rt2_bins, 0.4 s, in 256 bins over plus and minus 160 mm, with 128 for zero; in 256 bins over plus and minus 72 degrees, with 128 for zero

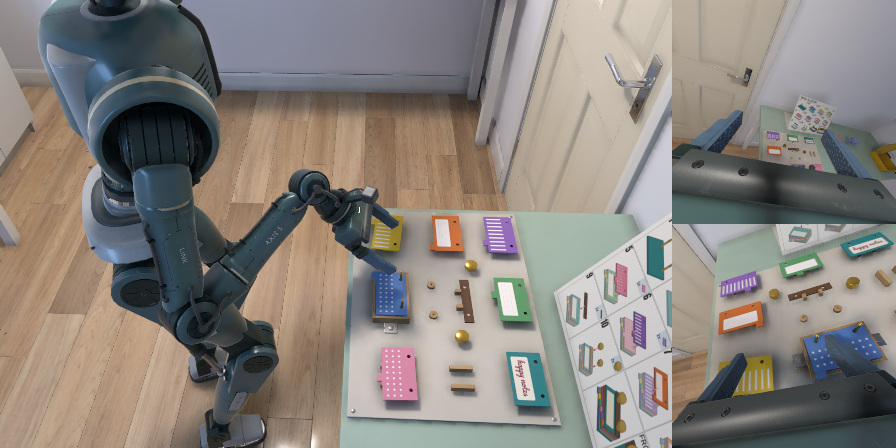R 415 -245 64, 67 -29 -68, -40 -92 0, 108. L 436 99 562, 72 -60 -36, -54 -80 27, 110. Base. Camera 105 -923 915, 19 66 -73, 95 -30 -1

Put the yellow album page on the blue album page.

0 142 184 123 128 129 124 4 128 128 128 128 128 128 0 128 128 128
